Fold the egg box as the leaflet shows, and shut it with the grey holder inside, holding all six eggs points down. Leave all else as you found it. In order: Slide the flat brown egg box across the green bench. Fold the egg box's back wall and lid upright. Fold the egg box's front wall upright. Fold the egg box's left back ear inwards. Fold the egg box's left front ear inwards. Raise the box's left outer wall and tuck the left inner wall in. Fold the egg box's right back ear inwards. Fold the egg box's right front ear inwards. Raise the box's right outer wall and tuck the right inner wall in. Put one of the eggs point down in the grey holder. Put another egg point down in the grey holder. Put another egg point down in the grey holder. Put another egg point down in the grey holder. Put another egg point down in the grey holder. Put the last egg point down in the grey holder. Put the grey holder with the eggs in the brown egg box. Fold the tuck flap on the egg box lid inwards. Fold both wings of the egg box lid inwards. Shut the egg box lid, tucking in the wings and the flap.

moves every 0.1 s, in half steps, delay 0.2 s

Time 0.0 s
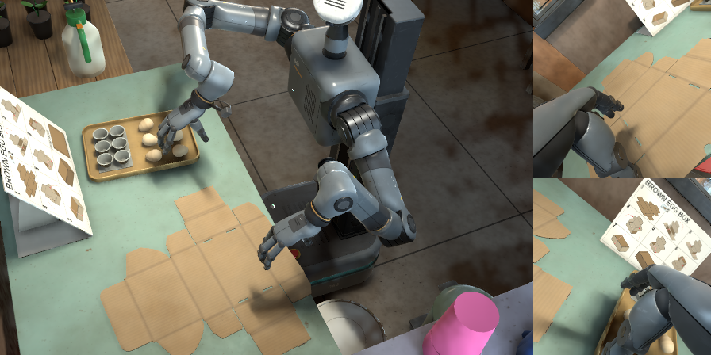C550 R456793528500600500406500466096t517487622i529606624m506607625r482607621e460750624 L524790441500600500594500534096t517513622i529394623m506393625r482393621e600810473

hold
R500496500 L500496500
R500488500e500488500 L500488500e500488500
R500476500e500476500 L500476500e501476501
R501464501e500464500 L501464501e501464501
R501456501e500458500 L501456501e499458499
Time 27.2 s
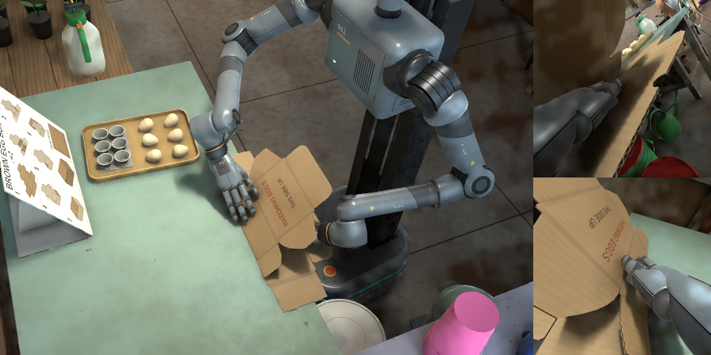C550 R499819509535592515525507403029t558603573i534644592m506653601r478641601e492764611 L531838480466593513586536465029t558397574i533357596m506347601r478356597e648781494

R503506500i500497505 L504514498
Ri499496506
hold
R503508500i499496506m500499501
Lm500508508
Ri499495506 Lr500503503
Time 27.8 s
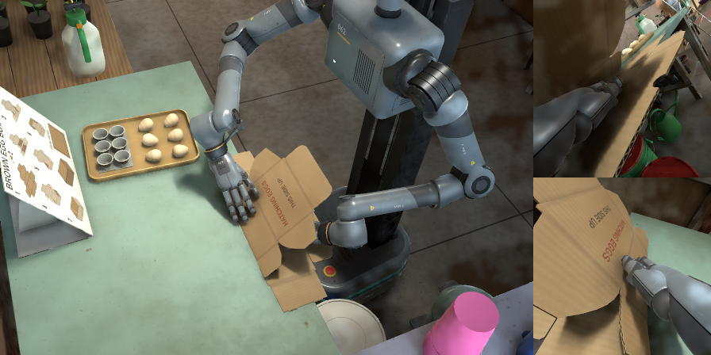C550 R498819509535593515525507403029t558603573i534645593m506653602r478641601e492764611 L531838480466593513586536465028t558397574i533357596m506347601r478356597e648781494

Ri499494507r500499500
Ri499494507r500503496
Ri499493508 Lr500503502
Ri499493508
Ri499493509
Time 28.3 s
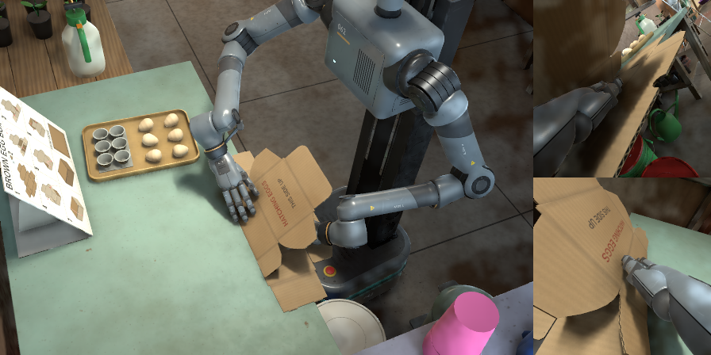C550 R498819509535592515525506403029t558603573i534644594m506653602r479640603e492764611 L531838480466593513586536465028t558397574i533357596m506347601r478356597e648781494

Ri499495507 Lr501504504
Ri499494507m500500499 Lr500503503
Ri499494507
Ri499493508
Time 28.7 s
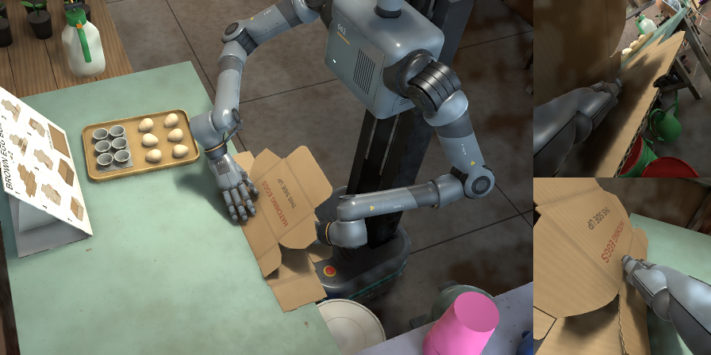C550 R498819509535593515524506403029t558603573i534644595m506653602r478641601e492764611 L531838480466593513586536465028t558397574i533357596m506347601r478357597e648781494

Rm500501500
R496506496502492494500i499492508
R482498490496488483500
R469496486485488481500i499493507 Lr500502503
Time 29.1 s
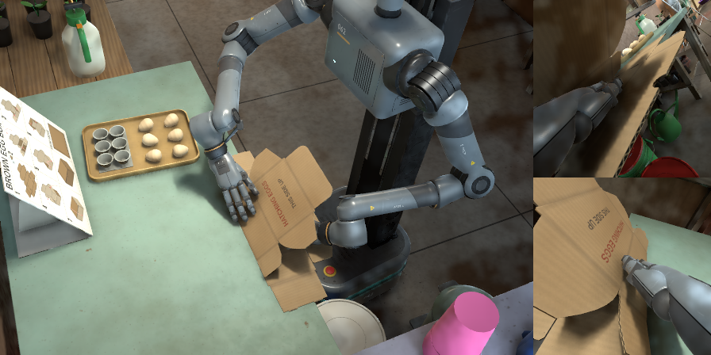C550 R498819509536592515525506403029t558603573i533644595m506654601r478641601e492764611 L531838480466593513586536465028t558397574i533357596m506347601r478357597e648781494

R458498487474492487500m500500499
R453504493467498495500i500498502m500501499r500499500 L504514498498500490500
R450508499465502501500i500499501m500500499r500503496 Lr500503504
R446506495466504508500t502499500i500504496m500499500 Lm500508509
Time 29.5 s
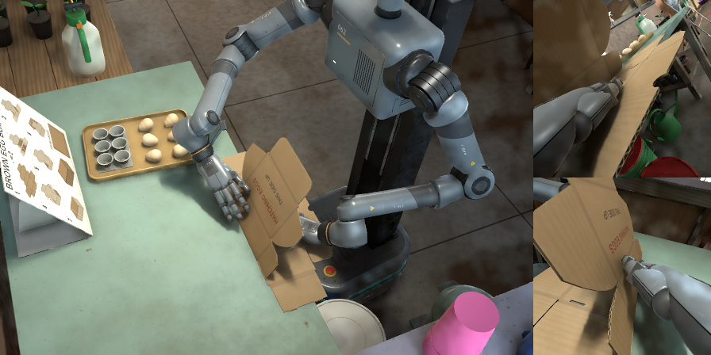C550 R492818505545589504531488406026t558603573i533637602m506653601r478641601e492765607 L531838480466593513586536465028t558397574i533357596m506347601r478356597e648781494

R441494485470506516500t502499501i501505495m500499501 Lr500502503
R438490477473508524500t500500501i501505495 Li499503504
R439494475478512528500 Lm500508508
R456498496480512525500 L503510500m500509509r500501502
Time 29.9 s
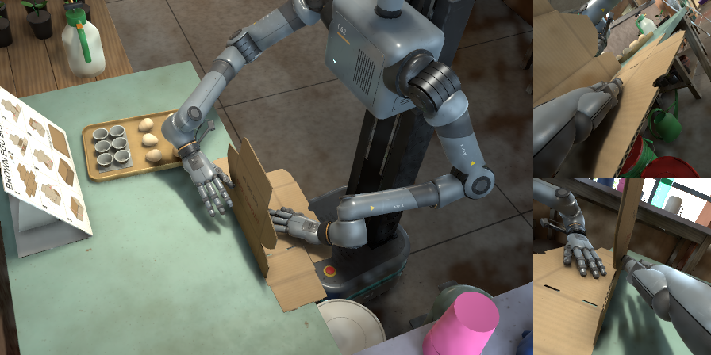C550 R480818503538590480529468410028t559603574i533641598m506653601r478641601e495768609 L531838480466593512586536465029t558397574i533357596m506347601r478356597e648781494

R485496535483510522500e514508569 L503504500
R490496571488508516500 L504492498i499502503m500508508
R477496592495506509500t501500499r500499500 L504476498
R466496593502504504500r500503496 L522472493500502494500r500499499e517488499
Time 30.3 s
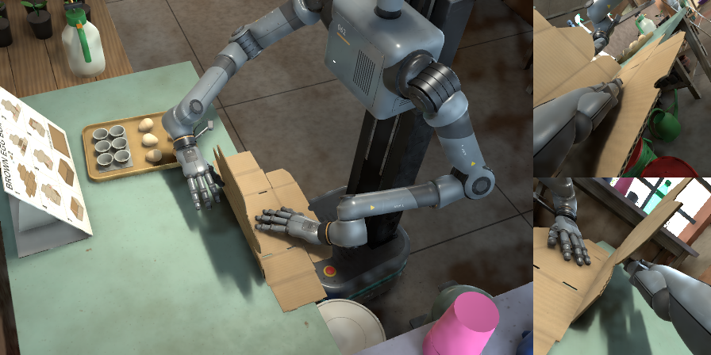C550 R472817508519592464528460413028t558603574i533642597m506653601r478641601e498770620 L531836480467594513587535465027t558397574i533359598m506349604r478357599e648781493

R467492586504504504500 L551476484501504501500i500499499m500504504r500497496
R474488581506504505500t499500500 L579484477503506505500m500495495
R481486579507504507500 L600490471503508508500m500493493
R483484576509504505500 L607492469505508510500i500499499m500493492
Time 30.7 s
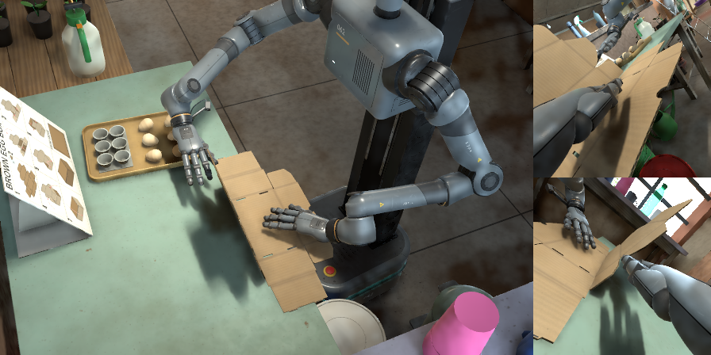C550 R465815525514593465527462411028t559603574i533642597m506653601r479641601e500768632 L538832478467594514586535463024t558397574i533359599m506355610r478357599e652778493

R488484574509504505500 L607494469505510510500
R503484569509502508500e516464560 L606506471505510510500i500499499
R532482560510500509500e522458565 L606522474506510511500
R557478553510498509500e528454568 L605532475506512511500
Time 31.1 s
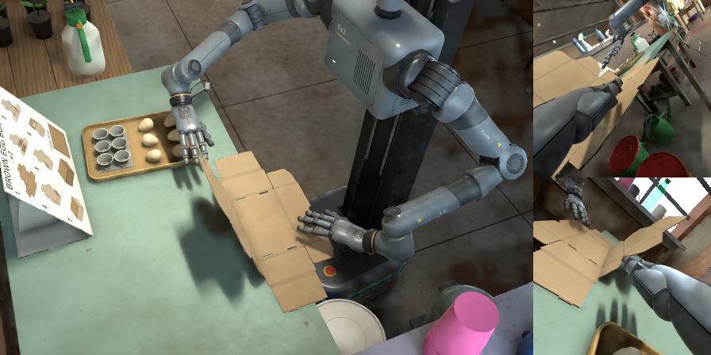C550 R462812541508595470526469409028t557603574i533642597m506653601r478641601e503762644 L561830472462590519581543459028t558397574i533358598m506348602r478358600e665768498

R568478550512498508500 L605538478508512509500i500500499
R555484538510498506500 L581532484505510507500
R525492517 L539516492
R504500504 Li500501500
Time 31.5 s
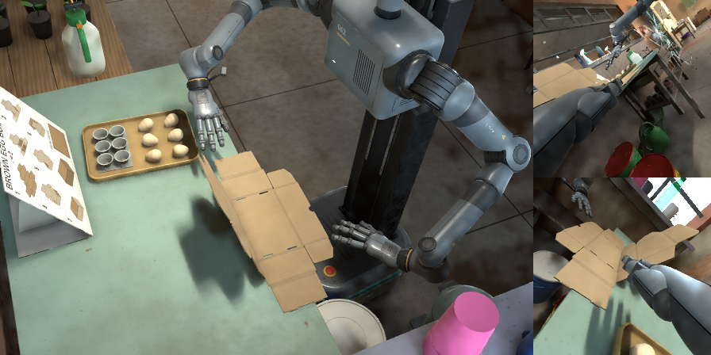C550 R473807553502597478528478407028t557603574i533642597m506653601r478641601e508752658 L583836468456586526574551455028t558397574i533358598m506347601r478358600e668766502

Li500501500
R499502501
Rt504498501i500499501r500502498 L500500500i501495494
Rt519481512i499491510m500493507
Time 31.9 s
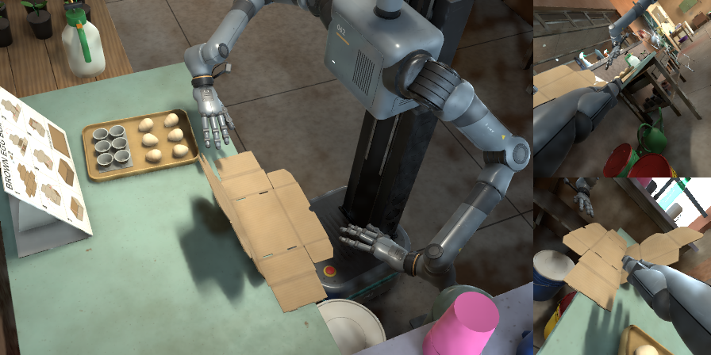C550 R475807554501598479529479406028t557603574i533642597m506653601r478641601e510750661 L585837467456586527573551454026t558397574i533362603m506347601r478358600e668766502

Rt522452530i498480518m500479516r501495504 Li501495494
R499500499t500424544i497471522m500466520r502479516
Rt457409540i497472517m500465515r503475517 Li500501500
Rt441425522i498481510m500476508r503473514
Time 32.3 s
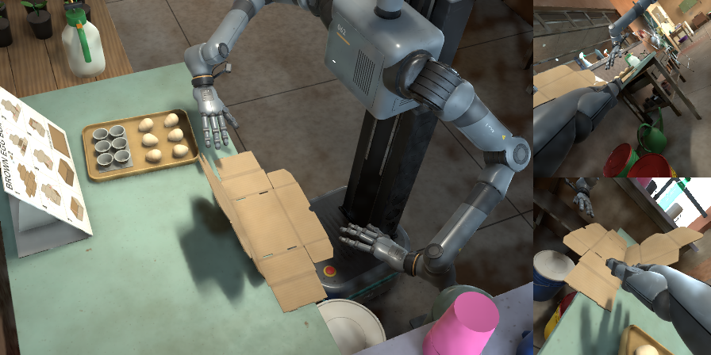C550 R475807555501598479529479406042t578576592i532630610m506640613r479639603e510750661 L585837467456586527573551454027t558397574i533360600m506347601r478358600e668766502

Rt456456505i499491504m500486503r502482508 Li500497496
Rt481479496r501490504
Rt490492497
hold
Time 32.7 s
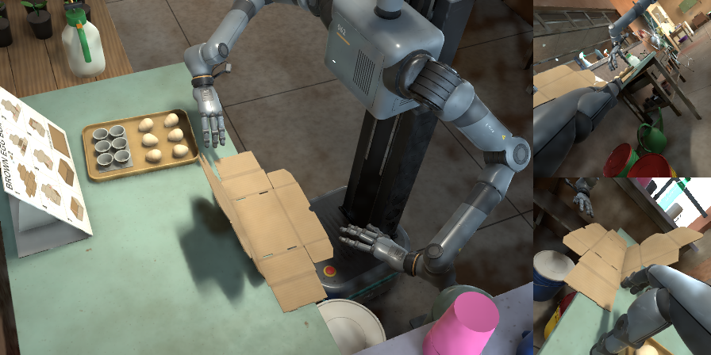C550 R475807554501598479529479407096t524492624i529606623m506609624r482609620e510750661 L585837467456586527573551454026t558397574i533362602m506347601r478358600e668766502

hold
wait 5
Li500501500
Li500497496
hold
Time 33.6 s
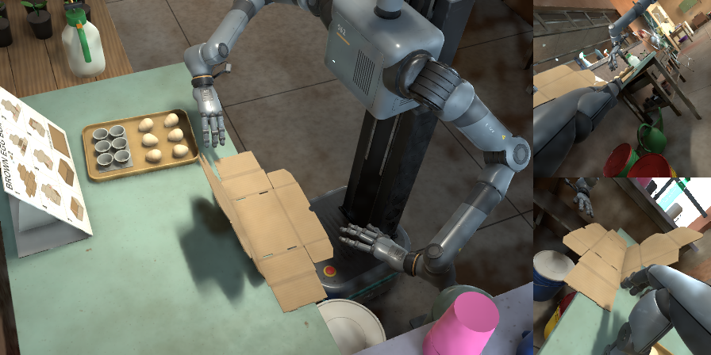C550 R475807554501598479529479407096t517487622i529606623m506607625r482607621e510750661 L585837467456586527573551454027t558397574i533360600m506347601r478357599e668766502

hold
hold
hold
hold
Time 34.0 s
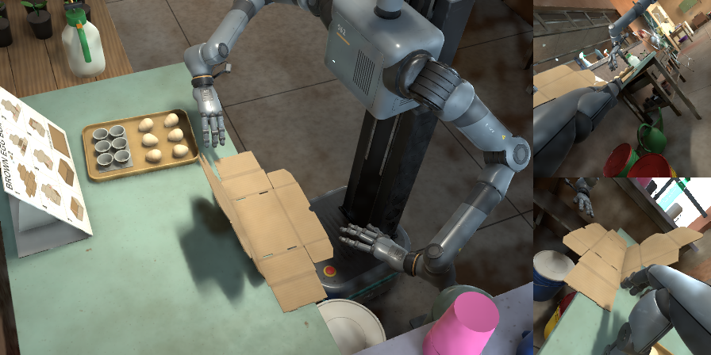C550 R475807554501598479529479407096t517487622i529606623m506607625r482607621e510750661 L585837467456586527573551454027t558397574i533360600m506347601r478357599e668766502

Li500501500
Li500497496
hold
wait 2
Li500501500
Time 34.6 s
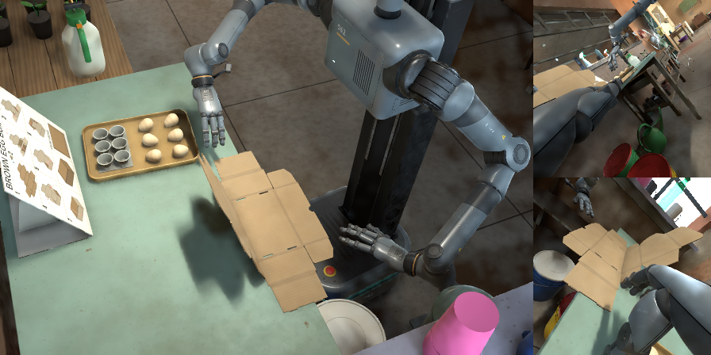C550 R475807554501598479529479407096t517487622i529606623m506607625r482607621e510750661 L585837467456586527573551454027t558397574i533360600m506347601r478357599e668766502

Li500497496
hold
hold
hold
hold
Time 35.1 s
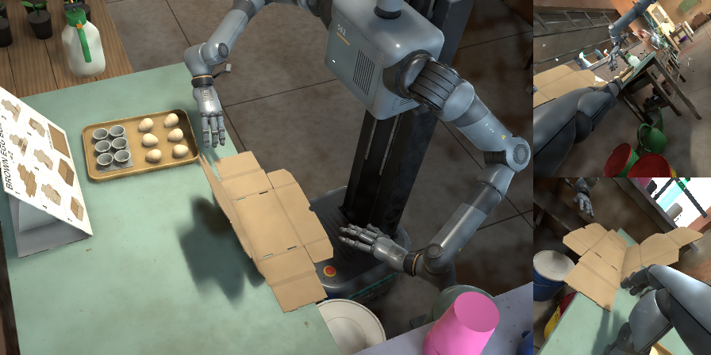C550 R475807554501598479529479407096t517487622i529606623m506607625r482607621e510750661 L585837467456586527573551454026t558397574i533361601m506347601r478357599e668766502

Li500501500
R502500494t500509502i499494501m500498500r500497500 L501502499
R518504465503496503500t500515502i499488501m500492500r501492500 L503510497501500501500
R535506427507492504500t500518502i499485501m500488500r501488500 L503522497i501495494r500498498
R545508404510492504500t500514500i499487500m500488500r501489500 L502530494503502503500r500498497
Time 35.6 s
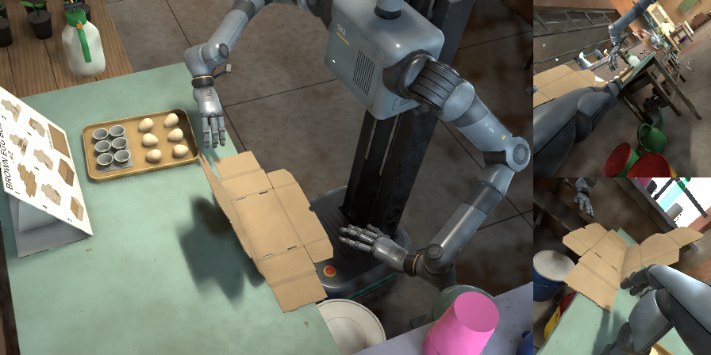C550 R475807553501598479529480406096t517491623i529602624m506606625r482605621e510750661 L586838467456586527573551454025t558397574i533363603m506347601r478357599e668766502

R548508401510492504500t500506500i499489500m500488500r501489500 L502530494
R548506404510492504500t500505500i499495500m500488500r501489500 L502528494501502501500
R547506405509492505500t500506500m500499500r501491500 L504528496500502503500r500501500
R545506404509492505500t500512500i500497500m500501500 L504528496500502503500i500501500r500500501
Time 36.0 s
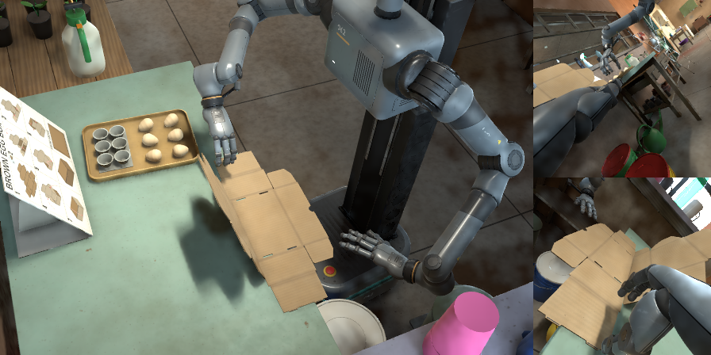C550 R485809533500599487536488407065t517507624i527586625m506591625r483591621e502758648 L586844466455585529571553455027t558397574i533360600m506347601r478355597e665769501

R547508405509492505500t500501500i500498500m500497500 L503528497501502501500i500497496
R543510410507492504500t500503500i500496500m500495500 L497526503501502501500
R539512417506492502500t500495500i500501500m500495500 L491520516501502501500
R530516430i500501500 L478510540
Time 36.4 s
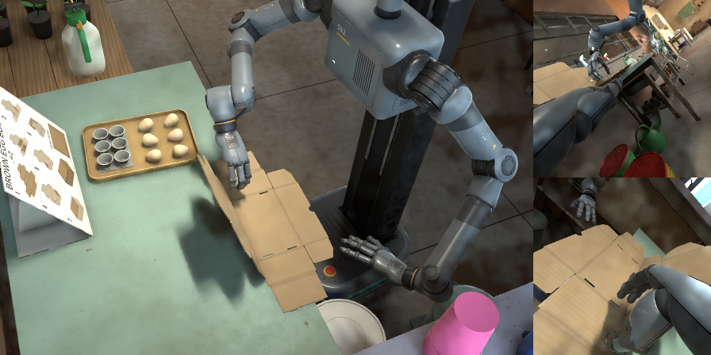C550 R496811511497600495543497410055t517513624i527583625m506586625r484584621e495767623 L587850465454583531569555454026t558397574i533361601m506347601r478356597e660773498

R519522445 L465500560
R515526452500500500500 L459496571i500501500r500500499
R514526454 L459496571
R512522462 L462496555
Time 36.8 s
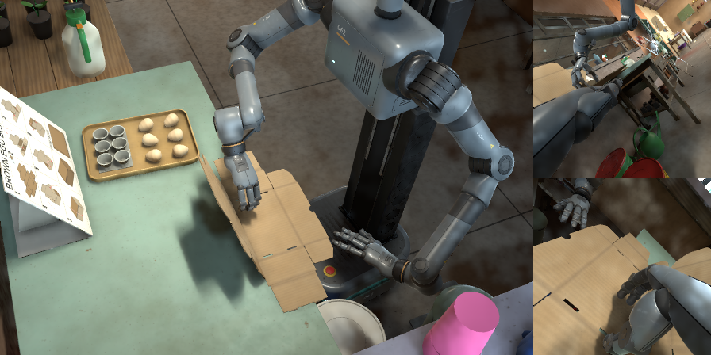C550 R501815499496600497544499410057t517510624i527584625m506584625r484584621e495769612 L581852475454583531569556453027t558397574i533360600m506347601r478356598e660774502

R507518477 L468498539i501495494r500501500
R502514491 L472498523r500497496e497502503
R500512497 L474496514e497502497
R499514501 L475496510e494504498
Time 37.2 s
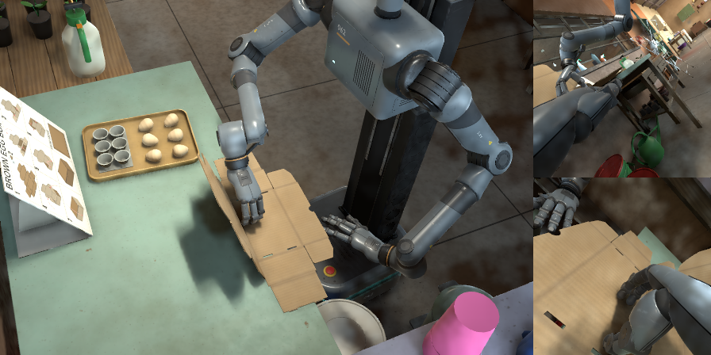C550 R503819492496600497545499411057t517510624i527584625m506584625r484584621e497771603 L573851486454583531569555453026t558397574i533362602m506347601r479360602e661774508

R499518501 L475498510i500501500e494506500
R499524501t499501500 L475498510i500497496
R497528503 L476498509r500501500
R496530504 L483500504r500497496
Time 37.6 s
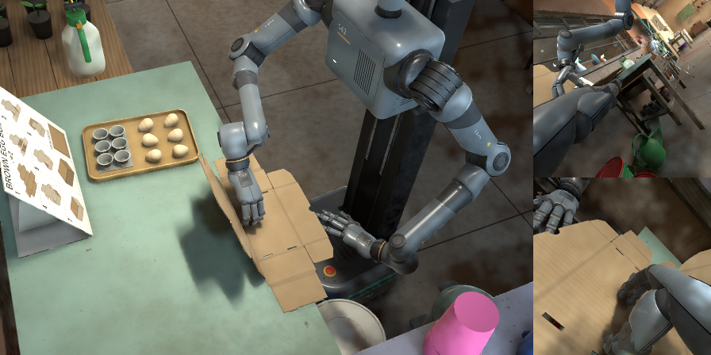C550 R503820491496600496544499410059t517508623i527583624m506584625r484584621e497771603 L568851488454583531569556453026t558397574i533362602m506347601r478359601e660775508

Rt499503500
hold
Rt499504501 Li500501500
Ri500502501 Li500497496
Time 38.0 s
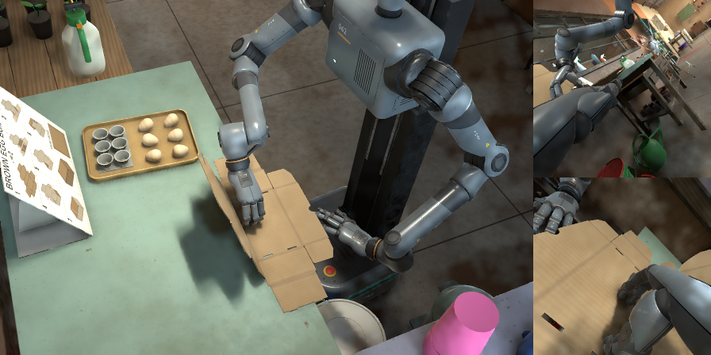C550 R504820491496600496544499410059t517508623i527582624m506584625r484584621e497771602 L566850489454583531569556453027t558397574i533360600m506347601r478359601e659776508

Rt499505501 Lr500501500
Lr500497496
Rt499502500 L496502496
Rt500505500i500499500m500499500 L494502495i500501500
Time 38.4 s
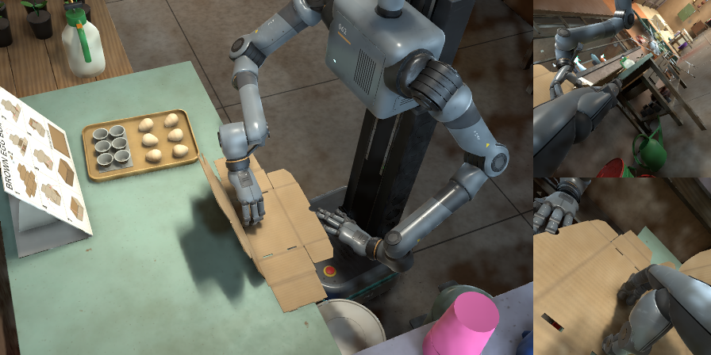C550 R504820491496600496544499410059t517508624i527582625m506584625r484584621e497771602 L566850489454583531569556453027t558397574i533360600m506347601r479360603e659776508

Rt500509500i500496500m500497500
Rt500511499i500495499 Li500497496
hold
R496528504t500508500i500497500 L497484497r500501500
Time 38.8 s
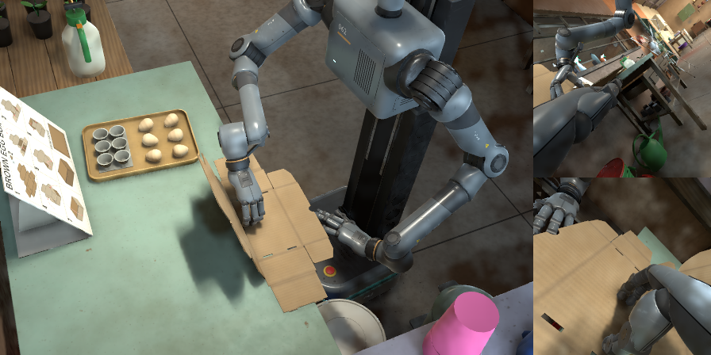C550 R504820491496600496544499410058t517508624i527582625m506582625r484584621e497771602 L565851489454583531569556453025t558397574i533363603m506347601r478359601e659776507

R496524504t500507500i500497500m500501500 L498448493497504495500r500497496
R496522504t500506500i500498500 L493420486494510489500
Rt500505500i500499500 L483414477490512484500i500501500m500501502
R497522503t500504500m500501500 L470418471486510480500i500497496m500499500r499495494
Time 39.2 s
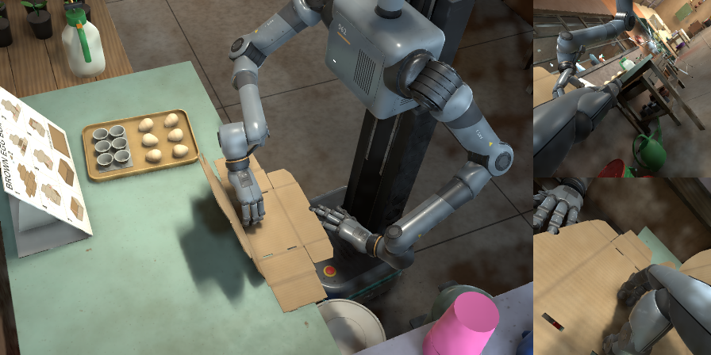C550 R503820491496600497544499410057t517508623i527583624m506582625r484584621e497771602 L565843488457585530569553451027t558397574i533360600m506348601r479360603e661774507

L456424469483510477500r499494492
R498522506t499503501 L444436467479506476500r499492490
Ri500500501 L437454468475498480500r499491489
Rt500502500 L437472474471490488500r499491488
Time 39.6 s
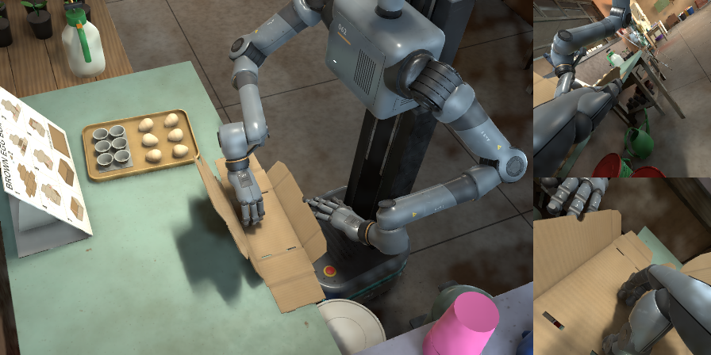C550 R503820491496600496544499410058t517508623i527583624m506583625r484584621e497771602 L560827482473594523572535440027t558397574i533360601m506347601r479362605e664768496

L446492479467486495500i500501500r499492488
L459508486466484499500i500497496r499493488
R500522506 L474518490466484499500
R502522504 L487524494471486496500r500497493
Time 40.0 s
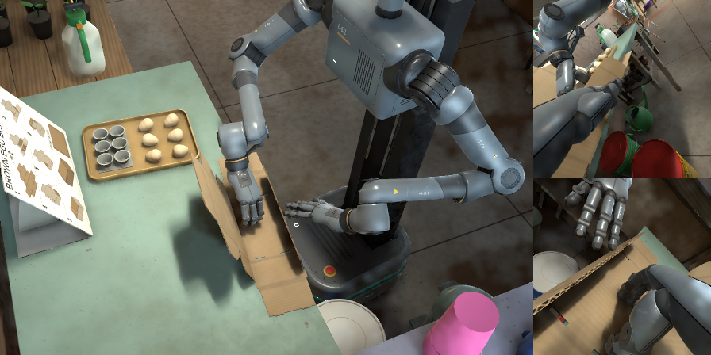C550 R503820491496600496544498410057t516510623i527583625m506583625r484584621e497771603 L549823475481598496579512440026t558397574i533362602m506347601r478355597e659769486

L494526498480492493500r500502500
L500524500488496492500r500501502
L501518499i500501500m500500499r500502503
Li500497496m500501502r500502503
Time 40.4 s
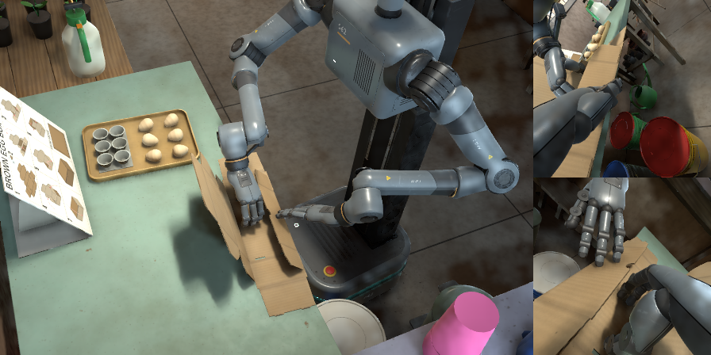C550 R503820491496600495544498410057t516509623i527583625m506583625r484584621e497771603 L547827474483596480583502444028t558397574i533360600m506345599r478352589e659771489

Li500501500r500503505
Li501496494m500504505
Lr501504506
Lm500504505r501504506
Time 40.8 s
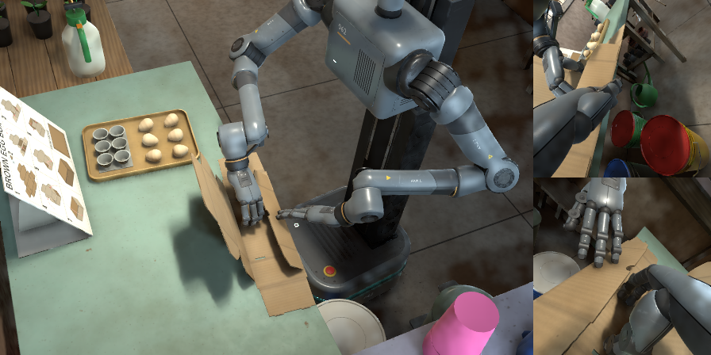C550 R503820491496600495544498410057t516509623i527582625m506583625r484584621e497771603 L547827474483596479583503444028t558397574i533362602m506343597r478351590e659771491

Lm500506507r501505507
Lm500507507
Li500501500m500507507r501506508
Li500497496m500507507
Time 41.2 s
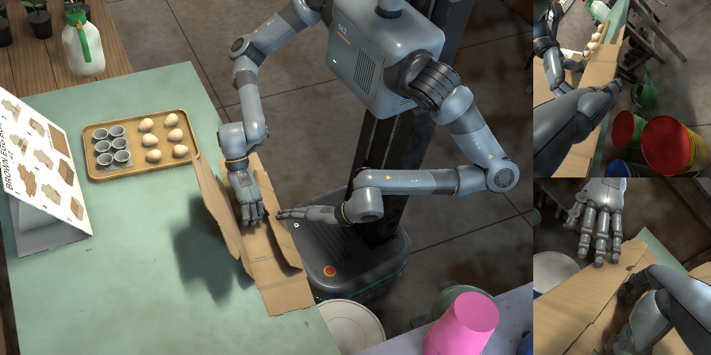C550 R503820491496600495544498410057t516509623i527583625m506583625r484584621e497771603 L547827475482596479583503444028t558397574i533360600m506345598r478352592e659771491

Lr501506507
Lm500506507r501504506
Lm500507507r501505506
Lr501506507
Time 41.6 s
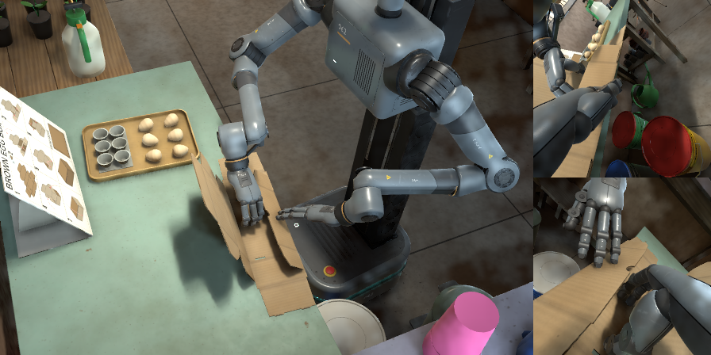C550 R503820491496600495544498410057t516509623i527583625m506583625r484584621e497771603 L547827475482596479583504444027t558397574i533360600m506347600r478354594e659771491

Li500501500m500507507r501504505
Li500497496m500505506r501505506
Li500501500
Li501496494r501506507
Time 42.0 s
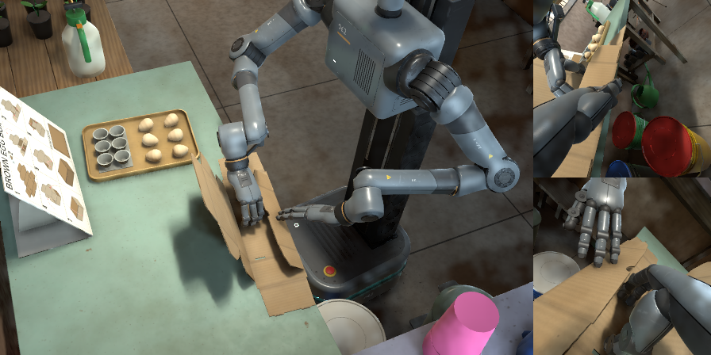C550 R503820491496600495544498410057t516509623i527583625m506583625r484584621e497771603 L547827475481596479583504444026t558397574i533361602m506347601r478354595e659771491

Lm500506507
hold
Lm500505506r501506506
Lr501507506
Li500501500r501506506
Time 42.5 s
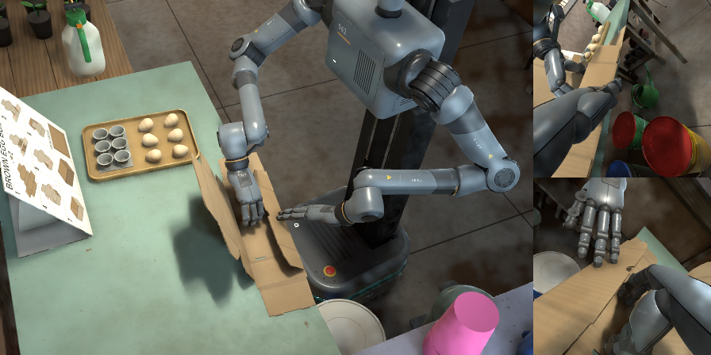C550 R503820491496600495544498410057t516509623i527583625m506583625r484584621e497771603 L547827475481596479582504444027t558397574i533360600m506348602r478355596e659771491

Li500497496
Lm500504504r501506506
hold
hold
Lr501507507
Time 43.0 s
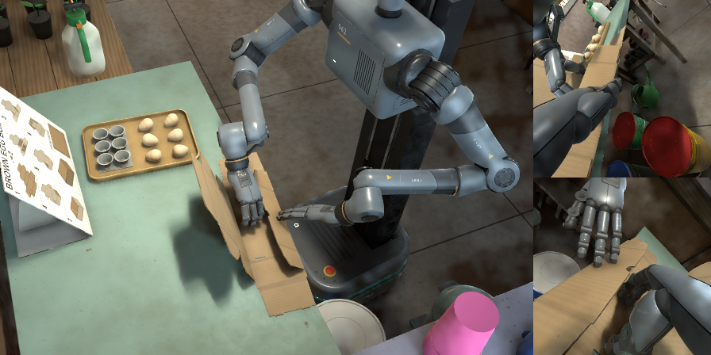C550 R503820491496600495544498410057t516509623i527583625m506583625r484584621e497771603 L547827475481596479582504443027t558397574i533360600m506348603r478356596e659771491

Li500501500m500503504
Li500497496m500503503
hold
Lr501507508
Lr501507508
Li500501500
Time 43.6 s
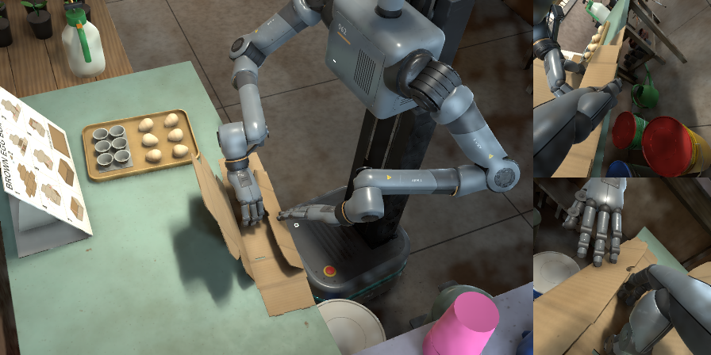C550 R503820491496600495544498410057t516509623i527583625m506583625r484584621e497771603 L547827475481596479582504443026t558397574i533361601m506349604r478356597e659771491

Lm500501500r501505506
Li500497496m500501500r501505505
Lm500501499
Lr501504505
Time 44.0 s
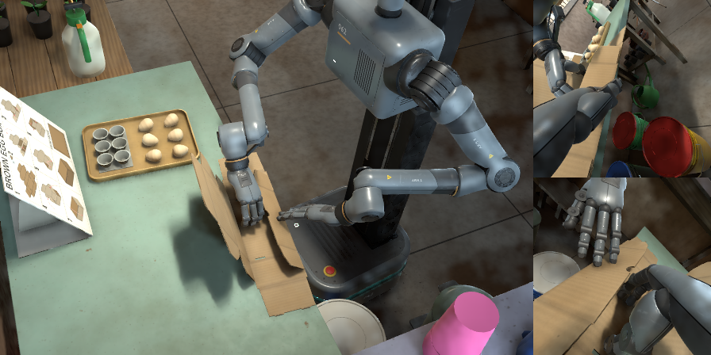C550 R503820491496600495544498410057t516509623i527583625m506583625r484584621e497771603 L547827475481596479582504443024t558397574i533363603m506349604r478357598e659771491

Lm500501499
Lm500501499
Lm500502500r501508508
Li500501500r501509509
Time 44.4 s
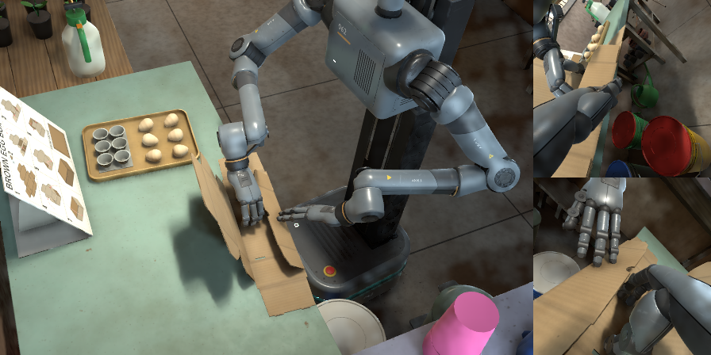C550 R503820491496600495544498410057t516509623i527583625m506583625r484584621e497771603 L547827475481596479582503444026t558397574i533360600m506348601r478356597e660771491

Li500497496r501505505
Lm500500502r501506505
Lm500499501r501505504
Lm500499501
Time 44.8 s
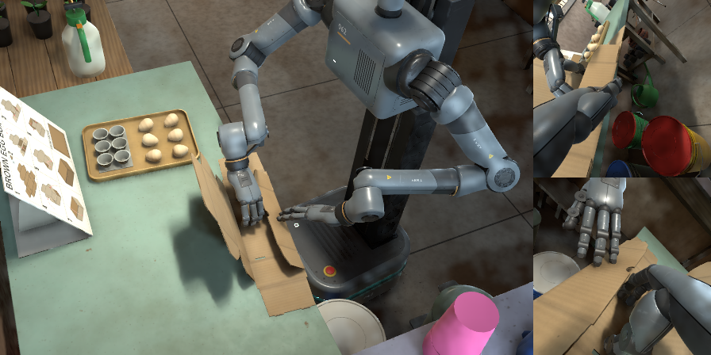C550 R503820491496600495544498410057t516509623i527583625m506583625r484584621e497771603 L547827475481596479582503443025t558397574i533361602m506350601r478356597e659771491

Lr501506506
Li500501500m500500501
Li500497496m500501502
Lm500500501
Lm500499500
R500522506 L497512497m500499499r501506507
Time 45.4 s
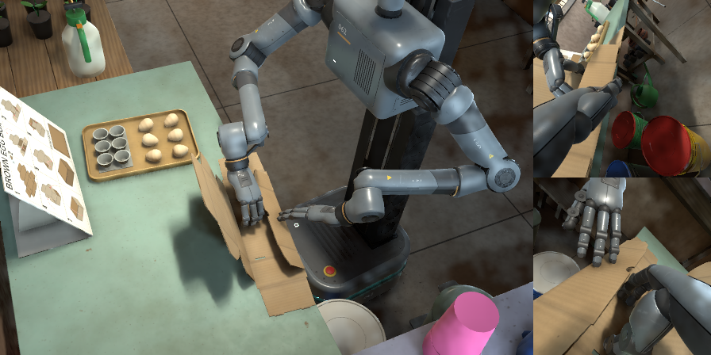C550 R503820491496600495544498410057t516509623i527583625m506583625r484584621e497771603 L547827475482596479582503443026t558397574i533361602m506348602r478356596e660771490

Lm500498498
Li500501500m500502502
Li500497496m500498497r501505506
Lm500498497
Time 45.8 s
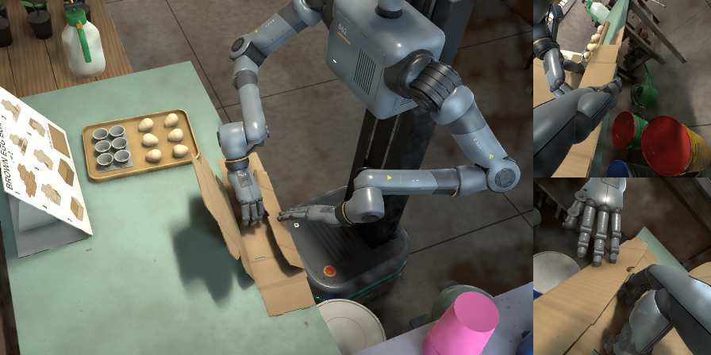C550 R503820491495600495544498410057t516509623i527583625m506583625r484584621e497771603 L547827475481596479582503443027t558397574i533360600m506348603r478356597e660771490

Lm500499498
Lm500498497r501505505
Li500501500r501505505
hold
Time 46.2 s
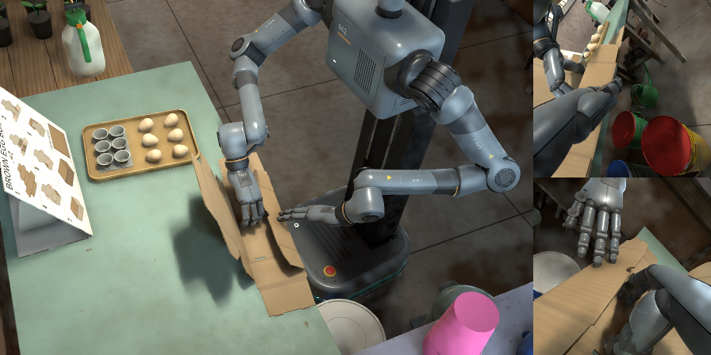C550 R503820491495600495544498410057t516509623i527583625m506583625r484584621e497771603 L547827475482596479582503443027t558397574i533360600m506347602r478356597e660771491

Lm500499500
Li501495494m500501501
L498512496m500502502
Lm500501500
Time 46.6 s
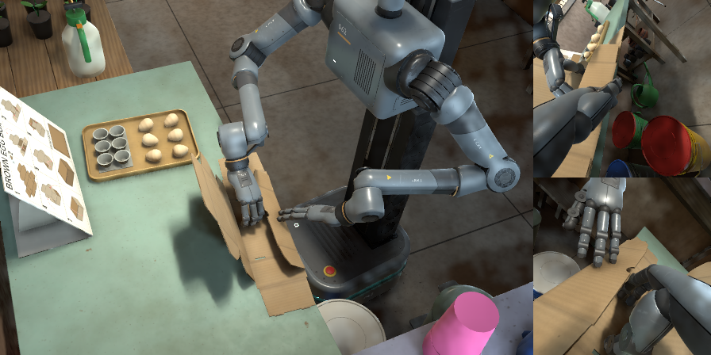C550 R503820491495600495544498410057t516509623i527583625m506583625r484584621e497771603 L547827475482596479582503444026t558397574i533363604m506345599r478356597e660771491

Lm500501501r501504505
Lm500501502
Lm500501502
Li500501500r501504504
Li500497496r501505505
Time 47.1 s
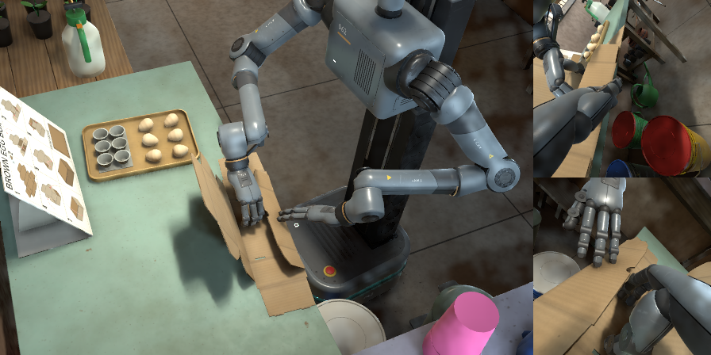C550 R503820491495600495544498410057t516509623i527583625m506583625r484584621e497771603 L547827475482596479582503443027t558397574i533360600m506346600r478356597e660771491

Lr501504504
hold
hold
Lm500502502
Li500501500
Li500497496
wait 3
Li500501500
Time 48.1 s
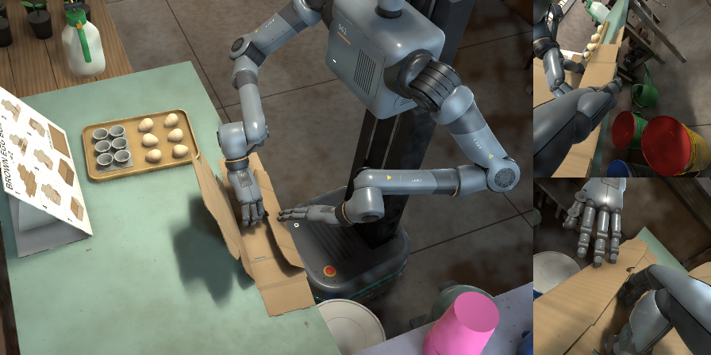C550 R503820491495600495544498410057t516510623i527583625m506583625r484584621e497771603 L547827475482596479582503443027t558397574i533360600m506347601r478356597e659771491

Lm500502502
hold
Li501495494
hold
Lm500502503
hold
